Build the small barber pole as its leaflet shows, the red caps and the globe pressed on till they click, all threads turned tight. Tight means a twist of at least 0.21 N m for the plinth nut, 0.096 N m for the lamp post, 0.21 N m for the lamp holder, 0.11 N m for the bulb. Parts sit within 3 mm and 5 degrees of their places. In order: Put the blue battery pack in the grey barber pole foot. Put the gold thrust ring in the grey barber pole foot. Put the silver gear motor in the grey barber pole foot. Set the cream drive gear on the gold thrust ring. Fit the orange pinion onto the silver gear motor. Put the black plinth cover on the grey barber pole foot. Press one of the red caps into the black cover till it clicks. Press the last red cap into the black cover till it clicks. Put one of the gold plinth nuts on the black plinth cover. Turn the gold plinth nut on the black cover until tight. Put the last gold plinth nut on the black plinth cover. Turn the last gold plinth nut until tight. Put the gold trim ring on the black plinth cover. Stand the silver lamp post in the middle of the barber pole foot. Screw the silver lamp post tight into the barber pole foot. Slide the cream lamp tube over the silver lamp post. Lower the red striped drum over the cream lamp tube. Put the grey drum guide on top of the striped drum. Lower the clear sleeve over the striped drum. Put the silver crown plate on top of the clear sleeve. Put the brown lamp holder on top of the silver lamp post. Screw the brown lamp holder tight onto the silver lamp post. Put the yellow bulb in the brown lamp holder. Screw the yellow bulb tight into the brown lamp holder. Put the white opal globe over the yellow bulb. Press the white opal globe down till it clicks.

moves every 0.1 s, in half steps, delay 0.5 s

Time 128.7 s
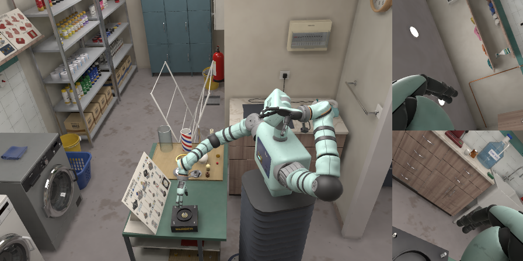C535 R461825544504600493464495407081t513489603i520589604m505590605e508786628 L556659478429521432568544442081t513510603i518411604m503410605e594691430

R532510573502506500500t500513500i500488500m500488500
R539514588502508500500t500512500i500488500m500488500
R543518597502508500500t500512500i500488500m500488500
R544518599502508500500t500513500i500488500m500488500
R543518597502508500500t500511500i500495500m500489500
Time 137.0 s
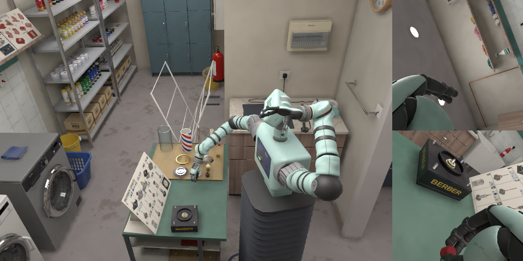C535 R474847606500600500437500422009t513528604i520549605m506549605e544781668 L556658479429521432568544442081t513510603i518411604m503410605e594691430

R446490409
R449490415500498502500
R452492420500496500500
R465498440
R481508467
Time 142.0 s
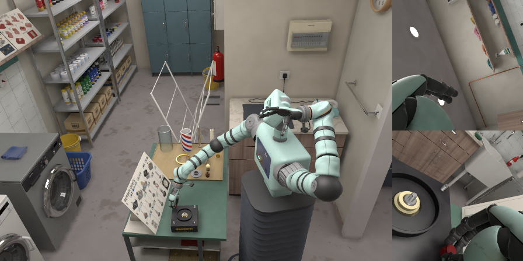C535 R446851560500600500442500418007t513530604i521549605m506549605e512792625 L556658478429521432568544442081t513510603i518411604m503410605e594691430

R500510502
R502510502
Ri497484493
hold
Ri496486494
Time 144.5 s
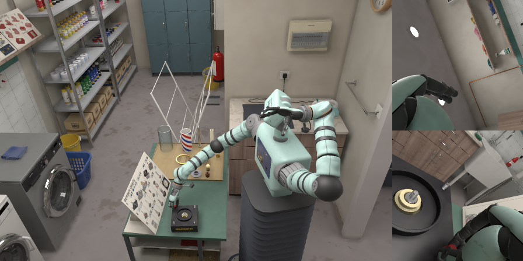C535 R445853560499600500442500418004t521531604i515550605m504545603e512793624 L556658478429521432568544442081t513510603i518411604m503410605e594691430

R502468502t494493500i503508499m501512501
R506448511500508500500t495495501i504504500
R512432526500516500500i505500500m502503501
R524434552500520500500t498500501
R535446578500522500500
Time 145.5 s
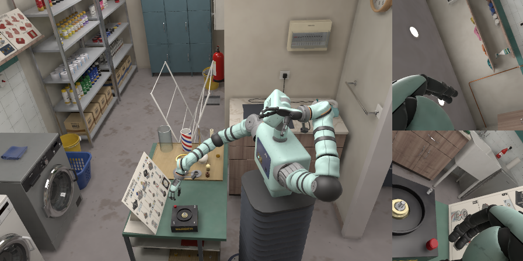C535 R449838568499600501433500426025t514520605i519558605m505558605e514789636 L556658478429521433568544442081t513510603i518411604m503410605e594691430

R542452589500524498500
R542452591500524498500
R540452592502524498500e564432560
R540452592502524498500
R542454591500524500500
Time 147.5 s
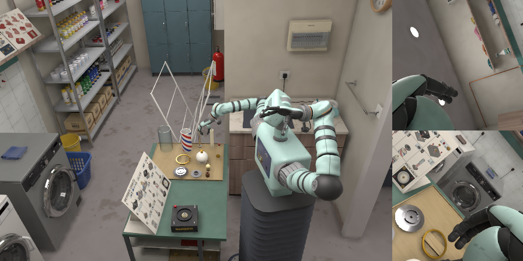C535 R496799671500600499400500507024t513521605i520558605m505558605e590754680 L557658479429521432568544442081t513510603i518411604m503410605e594691430

R543534595502532500500
R539548588502532500500
R535562578502532500500
R531576567502534500500
R526588554502534498500
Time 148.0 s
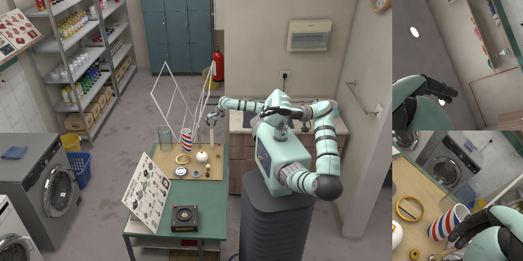C535 R508802698500600499405500530024t513521605i520558605m505558605e600765675 L557658479429521432568544442081t513510603i518411604m503410605e594691430

R519598539502530500500
R514602528502528500500
R509606514502528500500
R506608507502526500500e468568466
R502602502502522500500e464562465
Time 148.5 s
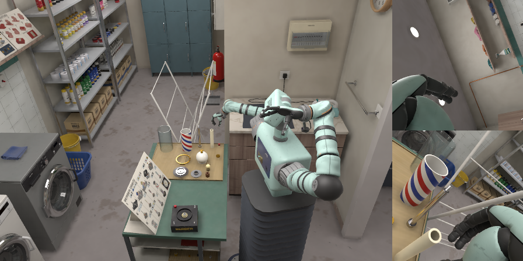C535 R518818719500600499418501557024t513521605i520558605m505558605e601773671 L557658479429521432568544442081t513510603i518411604m503410605e594691430

R499590496502520498500
R499564496502514500500
R501542496502508500500
R502518498
R500504498500502500500
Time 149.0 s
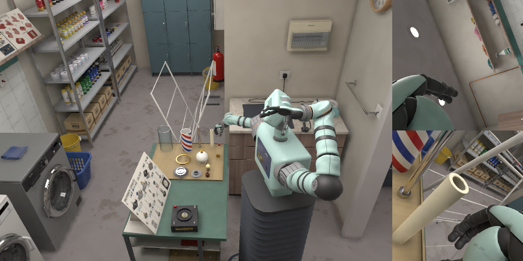C535 R520847725500600499435501576024t513521605i520558605m505558605e594788665 L557658479429521432568544442081t513510603i518411604m503410605e594691430

R500498498
hold
hold
hold
R497498497
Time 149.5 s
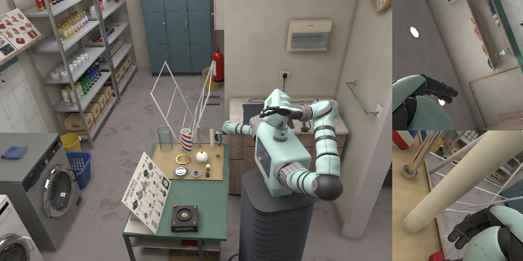C535 R520860725500600500442500581024t513521605i520558605m505558605e588796660 L556658479429521432568544442081t513510603i518411604m503410605e594691430

hold
R497496497
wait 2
R502508498m500499500
R503520495502500500500
R503526497
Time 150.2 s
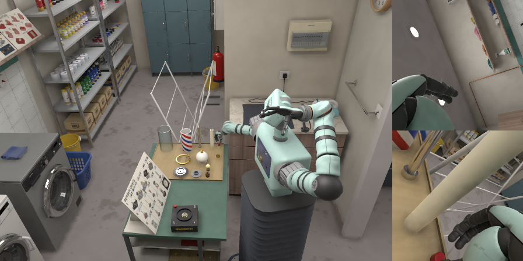C535 R520860725500600499442500582024t513521605i520558605m505558605e588797660 L556658479429521432568544442081t513510603i518411604m503410605e594691430

R502524498
R500514498
hold
hold
hold
Rt500504500i500499501m500499501
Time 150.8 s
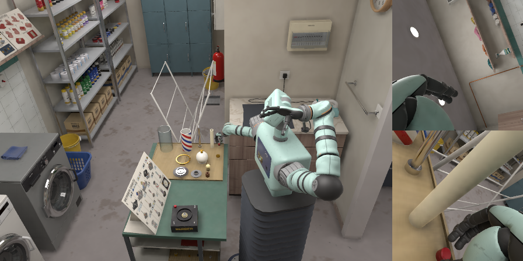C535 R521864724500600500442500582024t513521605i520558605m505557605e587798659 L557658479429521432568544442081t513510603i518411604m503410605e594691430

Rt500506500i500496501m500497501
Ri500496500m500497501
Rt500506500i500493500m500496501
Rt500505500i500493500m500496501
Rt500505500m500495500
Rt500500499i500498499m500495500
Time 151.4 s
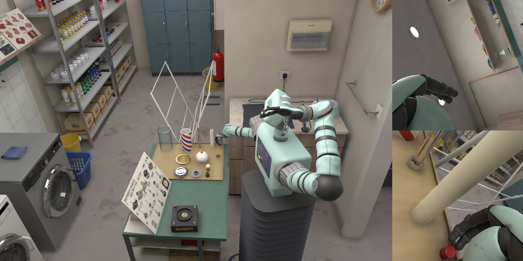C535 R521865724500600501442499582023t513522605i520558605m505556604e586798659 L557658479429521432568544442081t513510603i518411604m503410605e594691430

Rt500500499m500495500
Rt500507498i499495498m500499499
Rt501513496i499493498m500499499
Rt501518494i499491498m500498498
Rm500496499
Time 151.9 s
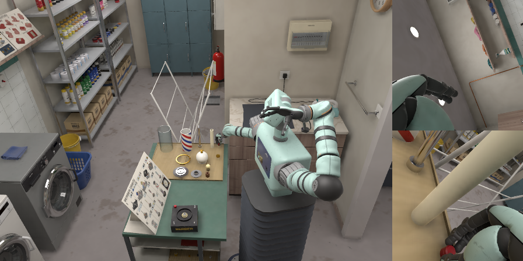C535 R521865724500600501442499582011t513528605i520551606m505553605e586798659 L557658479429521432568544442081t513510603i518411604m503410605e594691430

R500498500
R500488500t502515495m500495498
R498472500
R498444498500492500500
R500418498500484498500
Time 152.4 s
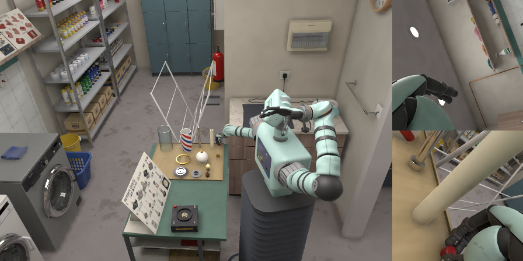C535 R521866724500600501442500582008t513529604i520549605m505550604e586798659 L557658479429521432568544442081t513510603i518411604m503410605e594691430

R500400498500480500500
R500392498500476500500
R497390497498476500500
R494390493498476500500
R491392479498472500500
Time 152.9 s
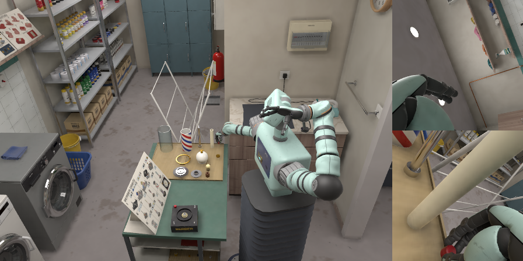C535 R521860724500600500441500580008t512530604i521549606m505551605e589796660 L556658479429521432568544442081t513510603i518411604m503410605e594691430

R488398464498468500500
R483418440500466500500t503514495i497490496e524458509
R478438417500466498500e521474502
R475464403498468498500
R473490395498472500500
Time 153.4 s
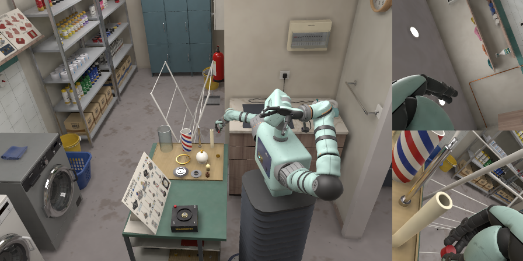C535 R521832724500600501425500566008t512530604i521549606m505551605e599781668 L557658479429521432568544442081t513510603i518411604m503410605e594691430

R473506393498474500500
R473512393498476500500
R473516395498476500500
R473516395498476500500
R473516395498476498500e483524498
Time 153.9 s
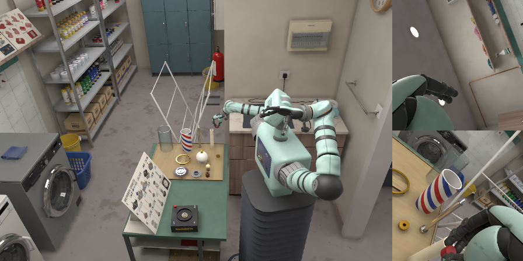C535 R516813706500600501409500541008t512530604i520549606m505551605e605770670 L557658479429521432568544442081t513510603i518411604m503410605e594691430

R473516395498476498500
R473516393498476500500
R473514395498476500500
R473516395498476500500
R473516395498476500500t504515496e452536496
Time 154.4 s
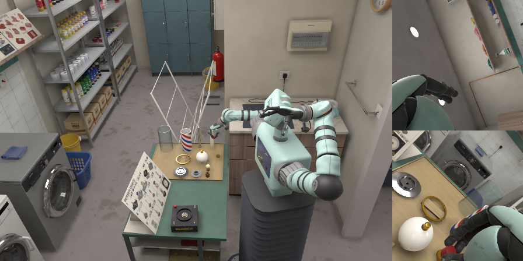C535 R510817678500600501402500520008t513530604i520549606m505551605e605774669 L557658479429521432568544442081t513510603i518411604m503410605e594691430

R474516397498476500500e447540493
R473516395498478500500e443540490
R473514395498478498500e437542485
R474514397500476498500
R476516397500476500500
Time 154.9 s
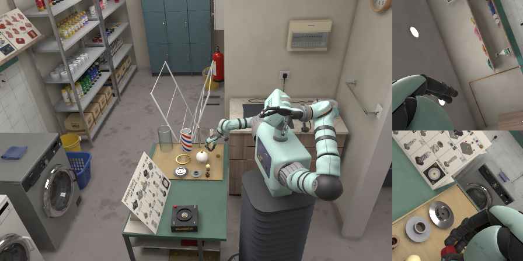C535 R503822650500600501400500497008t513530604i520549606m505551605e597781669 L557658479429521432568544442081t513510603i518411604m503410605e594691430

R476516397498476500500
R474516397498476500500t501515494
R474516397498476500500
R476516397498478500500e434542443
R476516397498478498500e437540438
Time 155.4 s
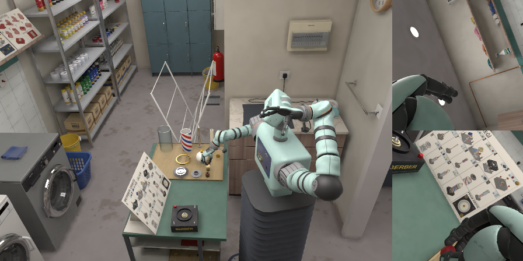C535 R496827621501600501403501476008t514530605i520549606m505551605e580793665 L556658479429521432568544442081t513510603i518411604m503410605e594691430

R476516397498476498500
R474516397498476500500
R474516397498478500500
R476516397498478500500
R476514399498476500500
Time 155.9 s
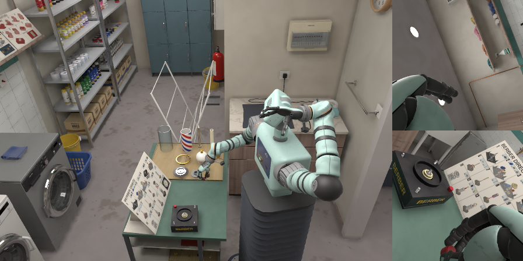C535 R489832593500600501411500455008t514530605i520549606m505551605e561804653 L556658479429521432568544442081t513510603i518411604m503410605e594691430

R476514399498476500500t500515495
R476516399498478500500
R476516399498478500500
R478514407498478500500
R481514420498482500500
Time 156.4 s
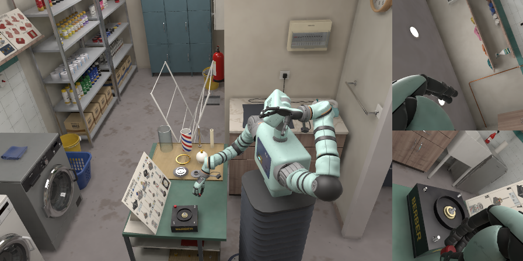C535 R482837565501600500422501437008t514530605i520549606m505551605e544810635 L556658478429521432568544442081t513510603i518411604m503410605e594691430

R487516450498488500500
R495518477
R499510496
R500502502t500511496i499493498m500497499
hold
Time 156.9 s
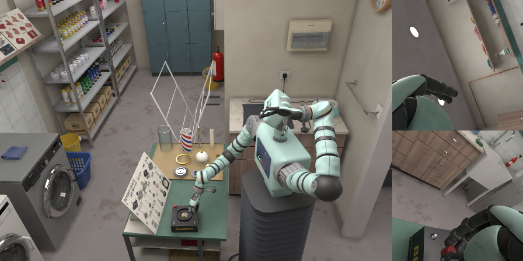C535 R476842537501600500438501421008t513530605i520549606m505551605e529809616 L556658478429521432569544442081t513510603i518411604m503410605e594691430

hold
Rt501511497
hold
R501496504
hold
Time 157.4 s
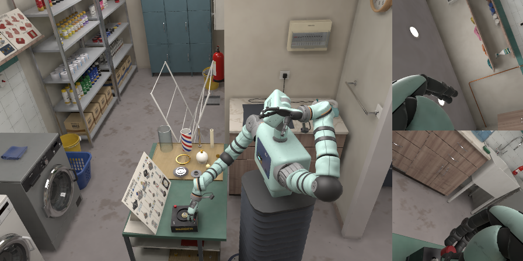C535 R474846529501600500442500418008t513530605i520549606m505551605e526808610 L556658478429521432568544442081t513510603i518411604m503410605e594691430

R503498503
hold
hold
hold
R500500502
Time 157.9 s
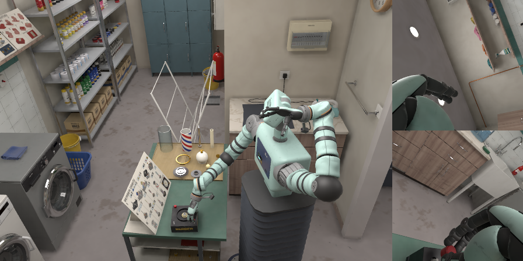C535 R474846529501600500442500418008t512530605i521549606m505551605e526808610 L556658478429521432568544442081t513510603i518411604m503410605e594691430

R503504503
R503506505t503511496
R503506505
R501508504
R500508502
R500506500
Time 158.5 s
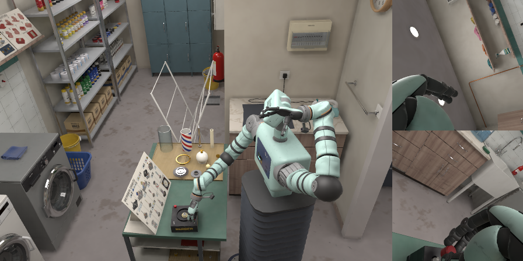C535 R474846530501600500442500418008t512530605i521549606m505551605e527808610 L556658478429521432568544442081t513510603i518411604m503410605e594691430

R500508502
R502508502
R502508502t501512496i497491497m500495498
R500508502t501511497i497492497m500496498
hold
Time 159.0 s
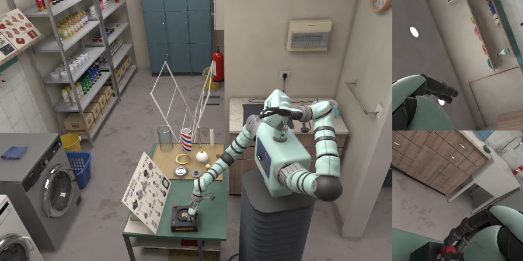C535 R474849530501600500442500418008t514530605i521549606m505551605e527808611 L556658478429521432568544442081t513510603i518411604m503410605e594691430

Rt501513496i498492497
Rt501515495i498491497m500496499
hold
Rt502522491i498488495m500493497
Rt504533483i497482492m499487494
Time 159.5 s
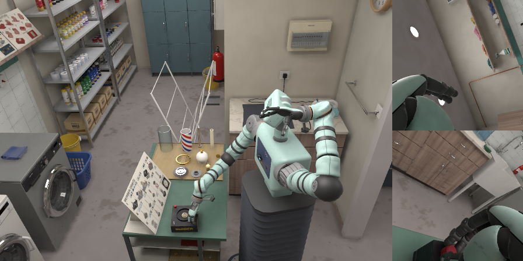C535 R475851530501600499442500418008t514530605i520549606m505551605e528809610 L556658478429521432568544442081t513510603i518411604m503410605e594691430

Rt505536479i496480490m499485492
hold
R498502502t504535480
R498504502
R498508500
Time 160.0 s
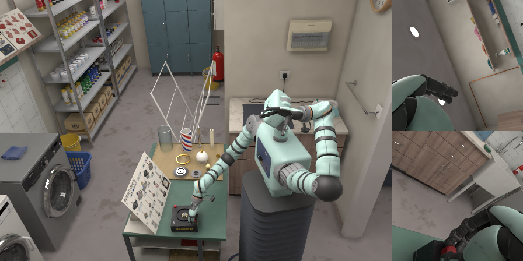C535 R475851530500600499442500418007t514530605i520548606m505551605e528809610 L556658478429521432568544442081t513510603i518411604m503410605e594691430

R498510500
R498510502
R498512502
R498514502
hold
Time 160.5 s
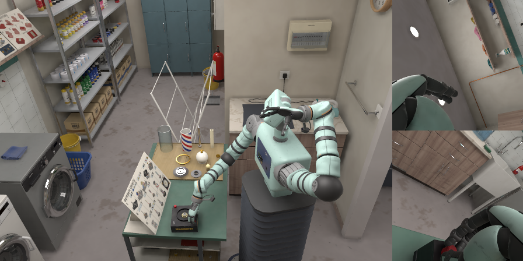C535 R475851530500600499442500418006t514531604i520548605m505550604e528809610 L556658478429521432568544442081t513510603i518411604m503410605e594691430

hold
R498508502t502523490i498488496m500490496
R498502502t500504499i500498500m500498500
R498500502t500499500i500501500m500501500
R498498500t500498500m500501500
Rt500499499i499502499m500503499
R500496502t500499500i499502500m500503500
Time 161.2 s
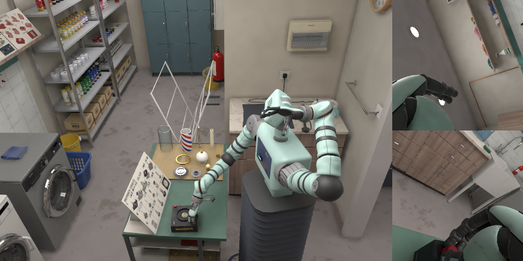C535 R475852530500600499442499418006t514531604i520548605m505550604e528809610 L557658478429521432568545442081t513510603i518411604m503410605e594691430

R500486502t499493499i500508499m500508500
R501472504t499486499i500514499m500513501
R505452513500506500500t499485500i500516500m500515501
R509442531500514500500t499490500i500510500m500510501
R517458562500518500500m500503500e531512540
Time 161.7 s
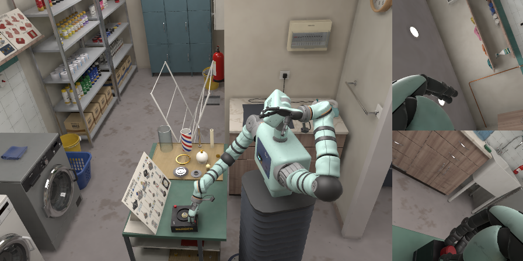C535 R474852530501600500442500418011t514527605i520550606m505552604e528809610 L556658478429521432568544442081t513510603i518411604m503410605e594691430

R528476590500520500500
R533488603502520500500
R533492605502520500500
R531490606500522500500
R531490606500522500500
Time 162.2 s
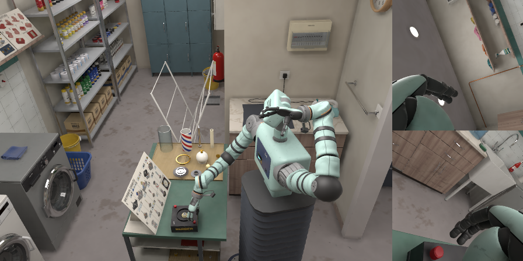C535 R475843533500600500438500421041t513513604i520566605m505567605e528809613 L556658478429521432568544442081t513510603i518411604m503410605e594691430

R531492604502522500500
R531492604502522498500
R531490604502520498500
R531490604502520500500
R527492605502522500500e574468558
